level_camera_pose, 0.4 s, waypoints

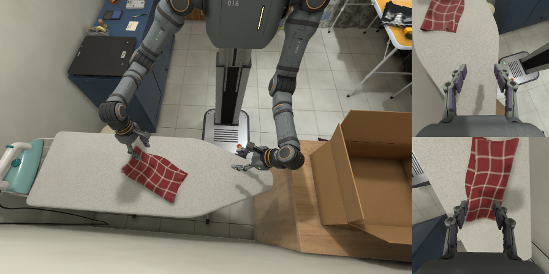R -291 741 297, 12 97 -19, -37 -14 -92, 55. L 108 764 263, -63 74 24, 36 0 93, 60. Camera 1763, -3 90 43, 100 3 0
R427685324512597481463486408055 L527691316437574524536500593060

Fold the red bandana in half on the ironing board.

R449675335531592477472486405070 L527691316437574524535500593060
